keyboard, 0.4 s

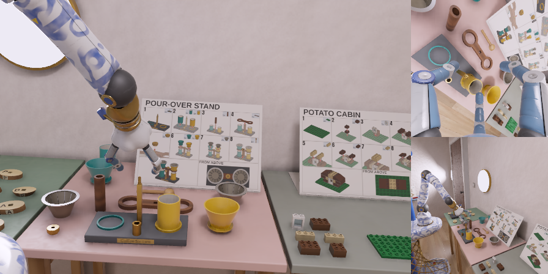R -145 336 854, 7 81 59, 91 -30 30, 83, tips 0 -50 147, 43 25 146, -43 25 147. Base. Camera 537, 2 30 95, 100 -5 0

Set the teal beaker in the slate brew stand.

> a56 r13 w78 i3 q1
